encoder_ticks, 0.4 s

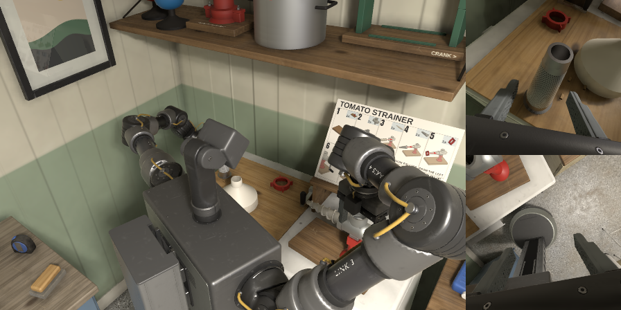R joints 159 31 -114 127 -64 54 -173, 341 -201 390, 0 0 -100, 0 -100 0, 85. L joints 108 90 -123 71 -52 51 -148, 431 632 97, 47 -60 -64, -79 -61 0, 70. Torso joints 729. Base. Camera -235 -622 1076, 42 71 -56, 84 -54 -6
3858,2398,754,3498,1323,2667,80,85,3278,3067,644,2856,1462,2624,368,70,729,0,0,2048

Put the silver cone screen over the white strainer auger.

3858,2398,754,3498,1323,2667,80,85,3234,3058,621,2906,1600,2601,458,70,729,0,0,2048
